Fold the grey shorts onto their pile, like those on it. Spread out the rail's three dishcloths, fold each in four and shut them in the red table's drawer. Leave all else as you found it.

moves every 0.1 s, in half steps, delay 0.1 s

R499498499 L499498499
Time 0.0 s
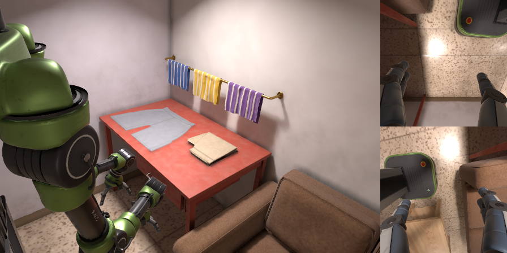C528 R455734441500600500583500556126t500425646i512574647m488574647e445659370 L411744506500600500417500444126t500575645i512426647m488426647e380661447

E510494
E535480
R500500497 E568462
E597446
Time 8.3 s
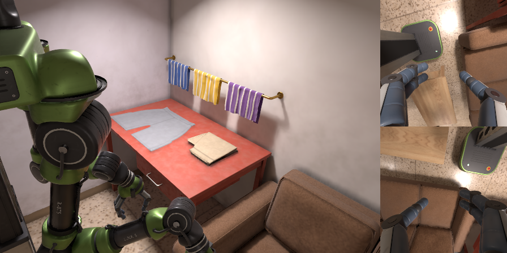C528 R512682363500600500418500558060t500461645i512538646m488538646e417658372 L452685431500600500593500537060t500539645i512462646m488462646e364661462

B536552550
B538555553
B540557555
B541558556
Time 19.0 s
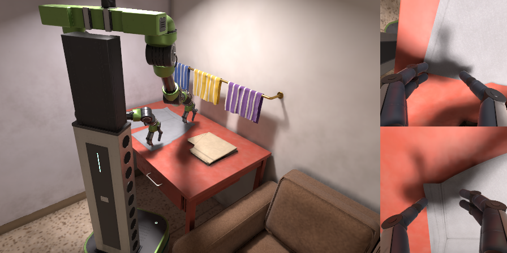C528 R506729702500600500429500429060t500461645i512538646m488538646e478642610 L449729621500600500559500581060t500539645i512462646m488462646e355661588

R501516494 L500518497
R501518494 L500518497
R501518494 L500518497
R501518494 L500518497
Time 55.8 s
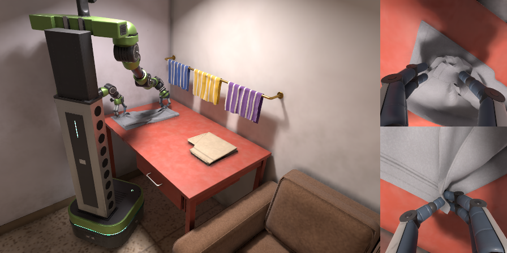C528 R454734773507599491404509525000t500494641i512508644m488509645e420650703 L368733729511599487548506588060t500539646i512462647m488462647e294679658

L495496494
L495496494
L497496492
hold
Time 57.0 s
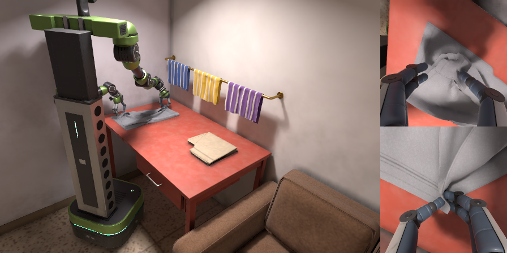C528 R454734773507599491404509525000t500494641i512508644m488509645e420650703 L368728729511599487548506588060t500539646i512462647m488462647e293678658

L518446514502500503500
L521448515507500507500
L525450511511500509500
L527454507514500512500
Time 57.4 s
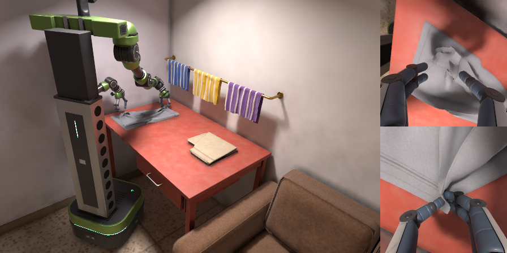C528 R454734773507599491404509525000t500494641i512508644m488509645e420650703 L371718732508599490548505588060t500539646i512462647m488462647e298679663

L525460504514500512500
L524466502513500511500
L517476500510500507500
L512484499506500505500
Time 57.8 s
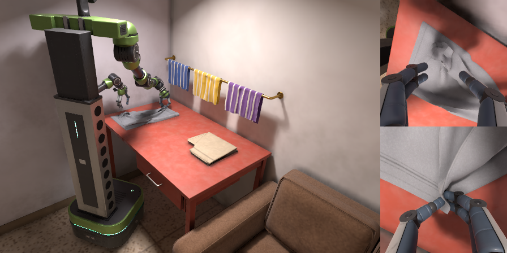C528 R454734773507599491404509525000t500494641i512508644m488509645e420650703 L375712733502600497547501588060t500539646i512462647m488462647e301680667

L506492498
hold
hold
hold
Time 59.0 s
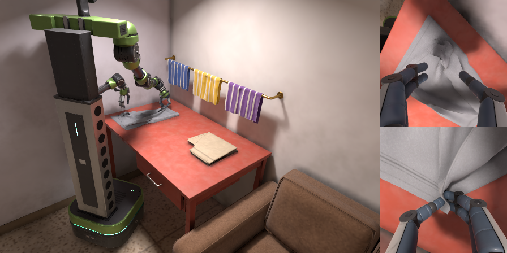C528 R454734773507599491404509525000t500494641i512508644m488509645e420650703 L377713733500600500526500597060t500539646i512462647m488462647e304680669

L505518496501454502500
L505516496501454502500
L505516496500454500500
L502516496500454500500
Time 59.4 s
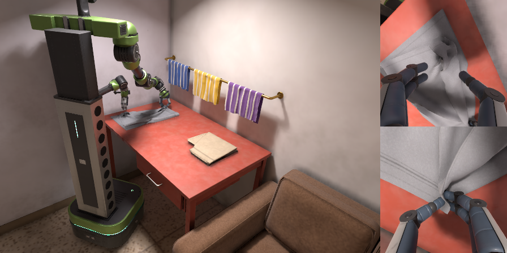C528 R454734773507599491404509525000t500494641i512508644m488509645e420650703 L378716733500600500498500600060t500539646i512462647m488462647e306680671

L503516498500452500500
L502516496500454500500
L503516498500454500500
L502516496501458502500
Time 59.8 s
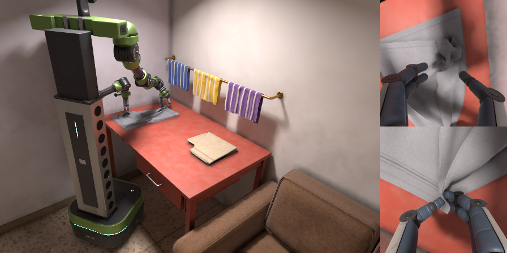C528 R454734773507599491404509525000t500494641i512508644m488509645e420650702 L379719732500600500470500595060t500539646i512462647m488462647e310680673

L502514496501462502500
L502510496500470500500
L502506499500476500500
L499506498500484500500
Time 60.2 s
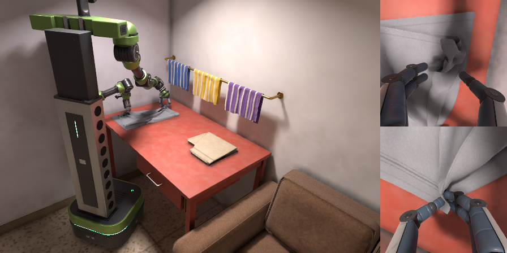C528 R454734773507599491404509525000t500494641i512508644m488509645e420650702 L379722732500600500448500585060t500539646i512462647m488462647e314679675

L499502498
hold
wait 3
L496500498t500496500i500504500m500504500
L491500494t500495500i500505500m500505500
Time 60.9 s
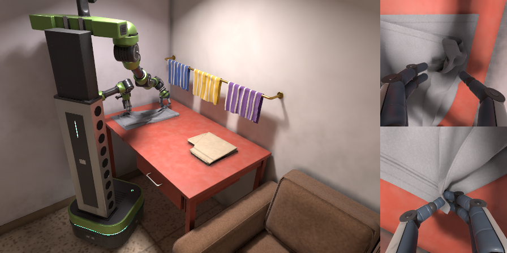C528 R454734773507599491404509525000t500494641i512508644m488509645e420650702 L379722732500600500445500583060t500539646i512462647m488462647e315679675

L484502492501500502500t500495500i500505500m500505500
L479504488504500502500t500495500i500505500m500505500
L473508487505500504500t500496499i500502500m500502500
L472510486505500504500t500489498i500508499m500508499
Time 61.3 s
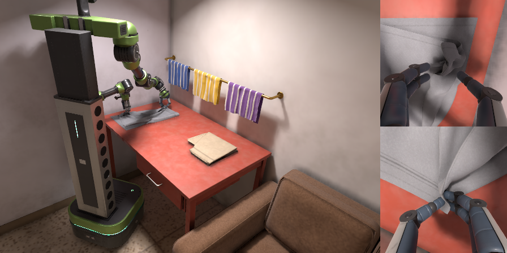C528 R454734773507599491404509525000t500494641i512508644m488509645e420650702 L377723731499600501445498583048t500533646i512467647m488468647e311680674

L472512486506500505500t500497499i500502499m500502499
L475516486508500504500t500501500i500501500m500501500
L480518490
L485522493505500504500t500503501
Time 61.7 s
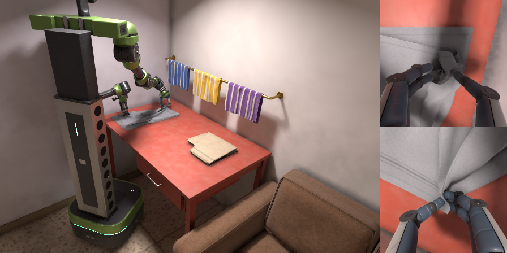C528 R454734773507599491404509525000t500494641i512508644m488509645e420650703 L372725729496600505445493583041t500529645i512470646m488471646e307680671

L489524495
L492526496505500504500
L495526496
L498524497
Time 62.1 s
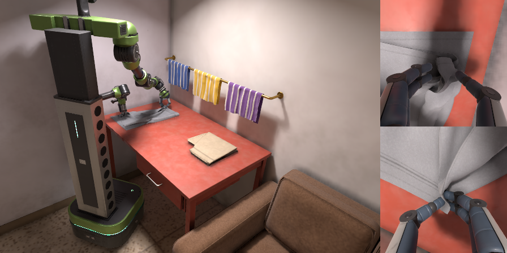C528 R454734773507599491404509525000t500494641i512508644m488509645e420650703 L370729728495600507445491583044t500531646i512470647m488470646e306680671

L498520497
L499514498501500502500
hold
L499502498
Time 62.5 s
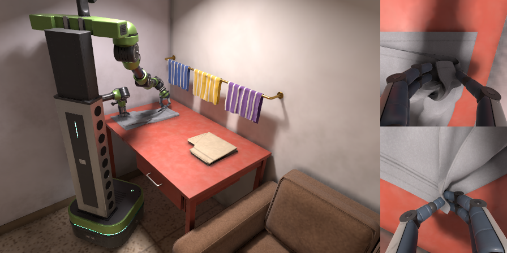C528 R454734773507599491404509525000t500494641i512508644m488509645e420650703 L370733728494599509445489583044t500531646i512470647m488470646e305680670

hold
hold
Lt500498500i500502500m500501500
Lt500493498i500505499m500504499
L498500501t500498500i500501500m500501500
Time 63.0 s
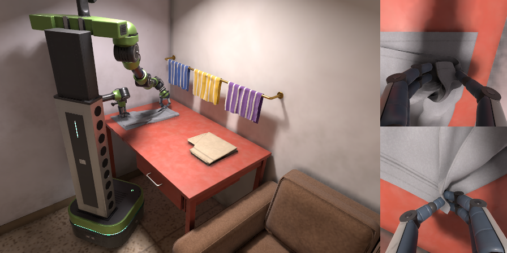C528 R454734773507599491404509525000t500494641i512508644m488509645e420650703 L370733728493599509445489583043t500531646i512470647m488470646e306680670

Lt500492498i500506499m500507499
Lt500500501i500501501m500502501
Lt500495499i500504499m500503499
Lt500501501i500501501m500501501
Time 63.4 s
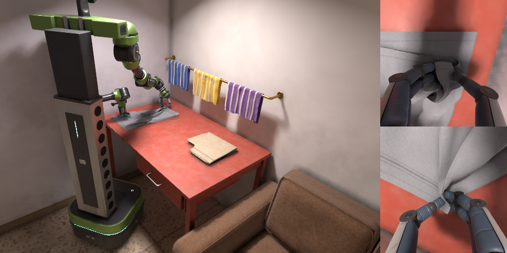C528 R454734773507599491404509525000t500494641i512508644m488509645e420650703 L370733728493599509445489583032t500524645i512475646m488475646e306680670

Lt500496499i500504499m500503499
Lt500492498i500507499m500507499
Lt500489497i500508498m500508498
Lt500489497i500509498m500509498
L497500500
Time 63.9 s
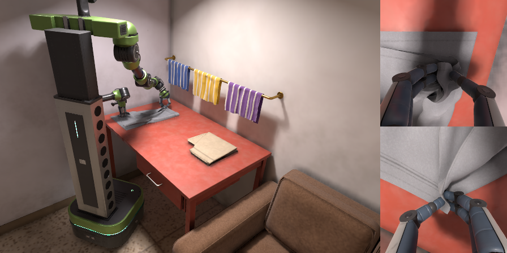C528 R454734773507599491404509525000t500494641i512508644m488509645e420650703 L370733728493599509445489583020t500517643i512481645m488481645e306680670

Lt500496500m500505500
L498500501t500500501i500502500m500502500
Lt500502502i500500501m500500501
Lm500499501
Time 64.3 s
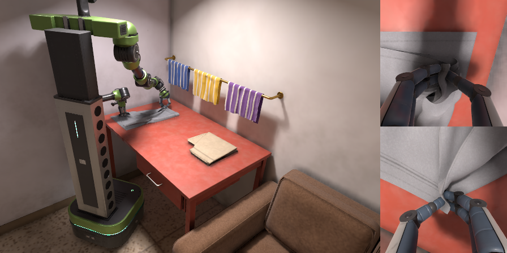C528 R454734773507599491404509525000t500494641i512508644m488509645e420650703 L370734729493599509445489583007t500511642i512486644m488487644e305680670

L497498500t500503501i500499501m500498501
Lt500499500i500502500m500501500
L497500500t500497500m500503500
Lt500496499i500503499
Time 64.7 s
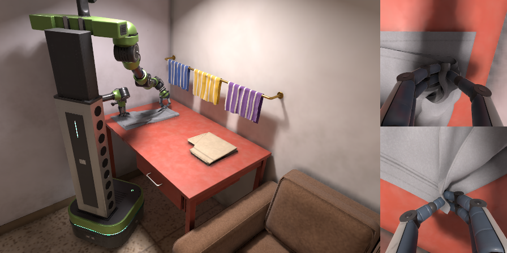C528 R454734773507599491404509525000t500494641i512508644m488509645e420650703 L369733729493599509445489583009t500513643i512486645m488486645e305680670

Lt500492497i500507498m500507498
Lt500491496i500508497m500508497
Lt500486493i500512495m500512495
L498498501t500486493i500512495m500513495
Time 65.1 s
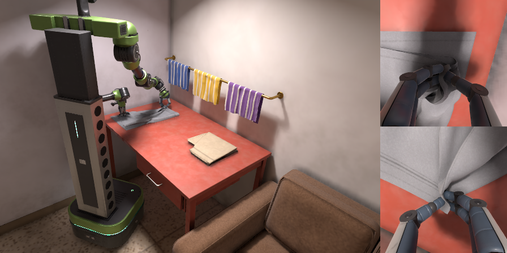C528 R454734773507599491404509525000t500494641i512508644m488509645e420650703 L369734729493599509445489583000t500506641i512491644m488491644e305680670

Li500512495
Lt500487493
L497500500t500486493i500512495
Lm500512494
hold
Li500513495
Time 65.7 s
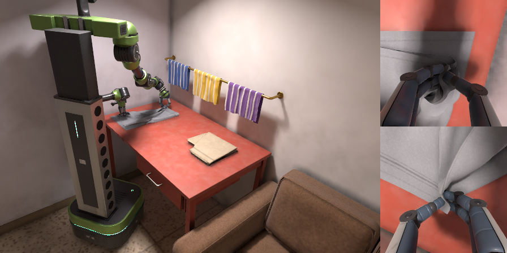C528 R454734773507599491404509525000t500494641i512508644m488509645e420650703 L369734729493599509445489583000t500505641i512492644m488492644e305680670

hold
hold
Lm500513494
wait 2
L499496498
L497490500t500485492
L494482499
L492476499
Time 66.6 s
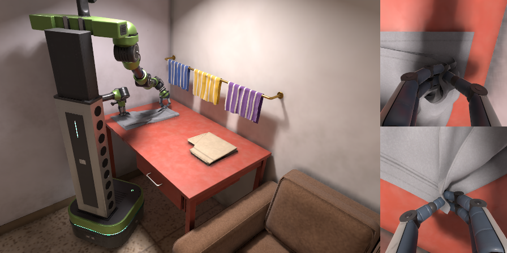C528 R454734773507599491404509525000t500494641i512508644m488509645e420650703 L369733730493599509445489583000t500506641i512492644m488492644e305680670

L492472499
L492472499
L493476500
L494484499
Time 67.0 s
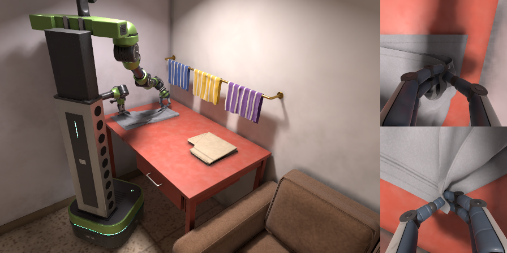C528 R454734773507599491404509525000t500494641i512508644m488509645e420650703 L367728730494599509445489583000t500506641i512492644m488492644e304680670

L497490500
hold
L499498498
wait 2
L494496499499500498500
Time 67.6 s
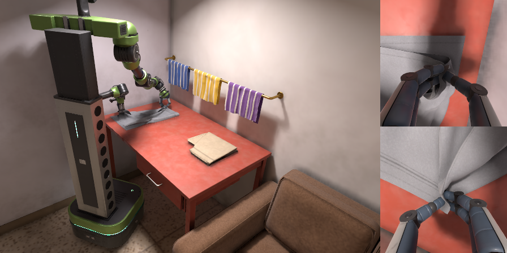C528 R454734773507599491404509525000t500494641i512508644m488509645e420650703 L367727730493599509445489583000t500506641i512492644m488492644e304680670

L492492499
L486488501498500497500
L481486501495500496500
L474484504494500495500
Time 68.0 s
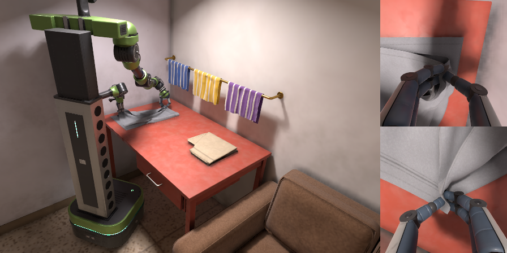C528 R454734773507599491404509525000t500494641i512508644m488509645e420650703 L365725730495600508445491583000t500506641i512492644m488492644e303680669

L469484505491500494500
L466488505490500493500
L466492505491500494500
L466498505495500496500
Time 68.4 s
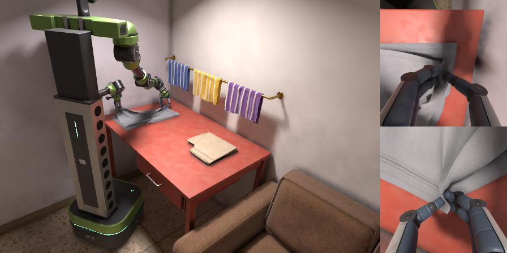C528 R454734773507599491404509525000t500494641i512508644m488509645e420650703 L360723731499600502445498583000t500505641i512492644m488492644e300680667

L466502505
L466510505
L468514504
L472518503
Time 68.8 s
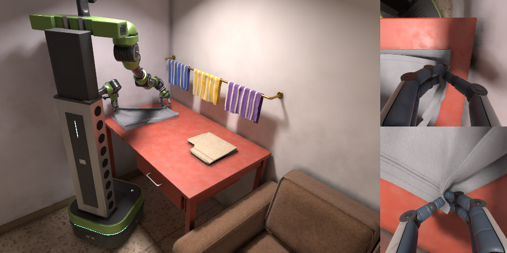C528 R454734773507599491404509525000t500494641i512508644m488509645e420650703 L354724732500600500445500583000t500505641i512492644m488493644e297679664

L475518503
L481516501
L488510501
L492506499
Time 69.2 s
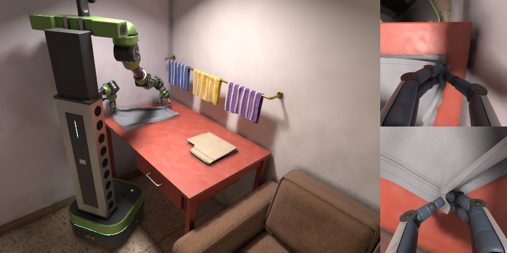C528 R454734773507599491404509525000t500494641i512508644m488509645e420650703 L351727733500600500445500583000t500505641i512492644m488492644e295679662

hold
hold
L499498498
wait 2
L499502498
L500506497
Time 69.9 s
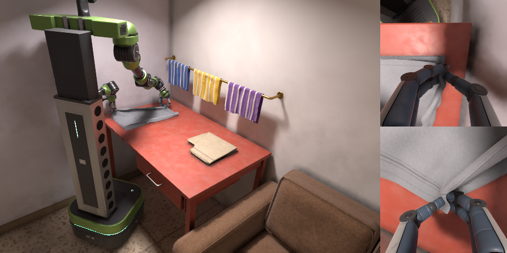C528 R454734773507599491404509525000t500494641i512509644m488509644e420650703 L350728733500600500445499583000t500505641i512492644m488492644e295679661

L500514497
L500518497
L500522497
L502520496
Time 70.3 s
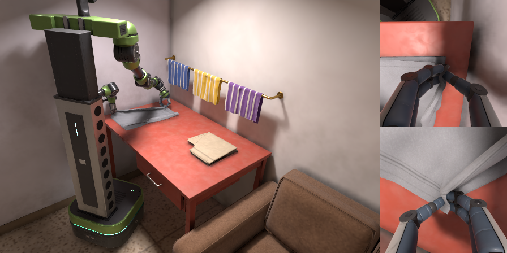C528 R454734773507599491404509525000t500494641i512508644m488509644e420650703 L350730733499600500445499583000t500505641i512492644m488493644e295679661

L502518496
Rm500487494 L500512497499500498500t500486493
R499498498t500506497i500495497m500495497 L498506501t500494497i500506497m500506497
R494496499t500488502i500510501m500510501 L495502504t500509502i500493501m500493501
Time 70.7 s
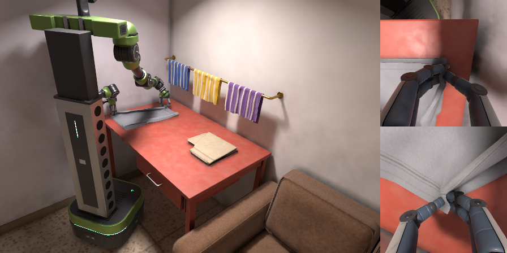C528 R454734773507599491404509525000t500494641i512508644m488509645e420650703 L351733732500600500445500583000t500505641i512492644m488492644e295679661

R493496500t500475504i500521502m500521502 L494498505t500519504i500484502m500484502
R492496499t500473504i500523502m500522502 L494498505t500521504i500482502m500482502
R492496499t500483502i500515501m500515501 L494498505i500488502
R492496499 L494498505t500506501m500494501
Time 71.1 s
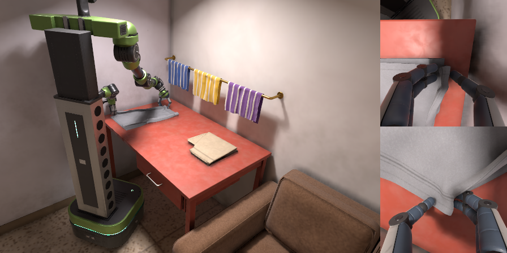C528 R453734774507599491404509525043t500469645i512530646m488529646e420650703 L350733734500600500445500583032t500525645i512476646m488476646e295679661

R492496499m500502500 L494498505m500499500
R493496500 L495496506
R493496500 L495496506
R493496500 L495496506
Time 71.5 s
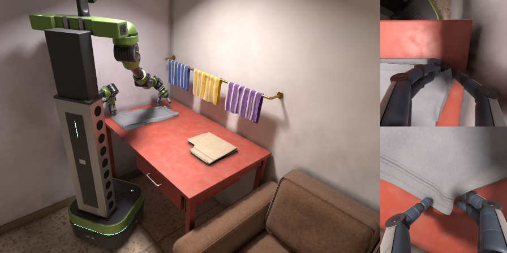C528 R452733774507599491404509525046t500468645i512531646m488531646e419650703 L349733735500600500445500583035t500527646i512475647m488475646e295679661

R492496499 L494498505
R493496498 L494498505
R493496498 L494498505
R494494499 L495496504
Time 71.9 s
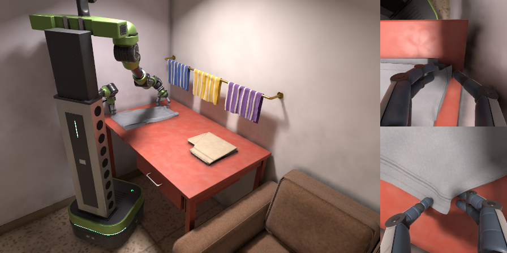C528 R450733774507599491404509525046t500468645i512531646m488531646e419650703 L347733736500600500445500583035t500527646i512475647m488475646e296679661

R496490501 L497492502
R499484498 L498488501
R500476497 L500478500
R502468496 L502470499
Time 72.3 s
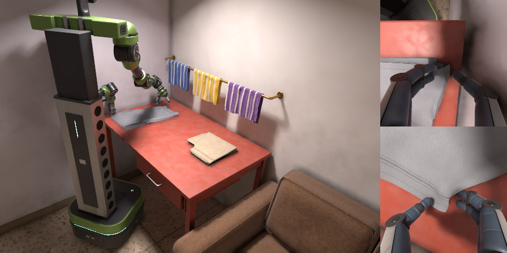C528 R450731774507599491404509525046t500468645i512531646m488531646e418651703 L347732737500600500445500583034t500526646i512475647m488475646e296679661

R502458499 L503460498
R502452496 L506454498
R502450493501496502500 L509450496
R503448490505490504500 L514448495
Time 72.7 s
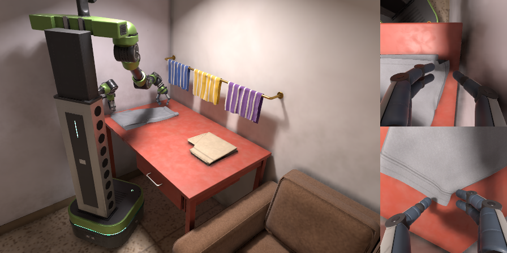C528 R450724774507599491403509524046t500468645i512531646m488531646e418653700 L348725737500600500445500583034t500526646i512475647m488475646e296679661

R505450484506484505500 L520450493
R506450478507482507500 L526450491
R506454471507482507500 L532454489
R504460468507484507500 L535458487
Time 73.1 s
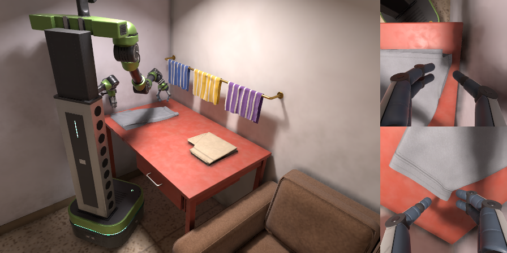C528 R451714771504600496401504514046t500468645i512531646m488531646e418661691 L352715735500600500445500583034t500526646i512475647m488475646e299680665

R503468470505486506500 L533466488
R503474473504488505500 L529472489
R502482479504492505500 L523480491
R501488484502494503500 L515488494
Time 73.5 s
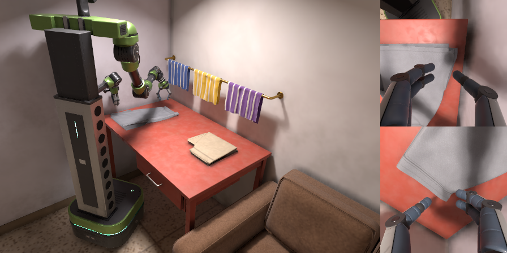C528 R452710767501600499400501507046t500468645i512531646m488531646e418665685 L357710734500600500445500583034t500526646i512475647m488475646e302680668

R500492490 L509492496
hold
hold
hold
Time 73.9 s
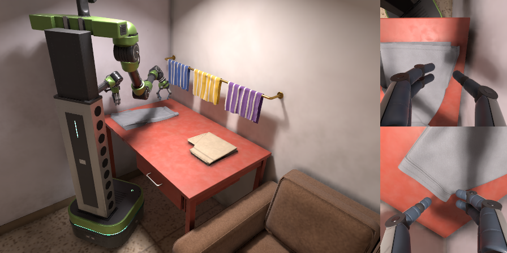C528 R452709766500600500400500506046t500468645i512531646m488531646e419666683 L359709733500600500445500583034t500526646i512475647m488475646e303680669

B500500499
B500500491
B500501476
B500501459
B500501445
